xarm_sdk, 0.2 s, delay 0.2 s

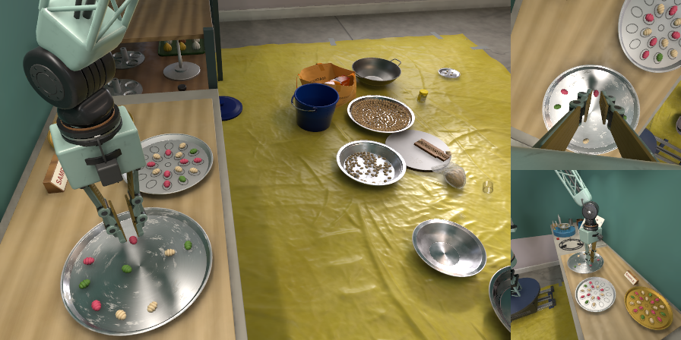R 450 731 67, 0 0 -100, 38 -93 0, 21. Camera -53 538 658, 73 -8 -68, -11 -99 0
arm.set_servo_cartesian([449.7, 731.3, 67.2, 180.0, 0.1, 22.1])
arm.set_gripper_position(103)

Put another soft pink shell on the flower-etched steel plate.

arm.set_servo_cartesian([450.9, 731.1, 49.2, 179.9, 0.1, 23.1])
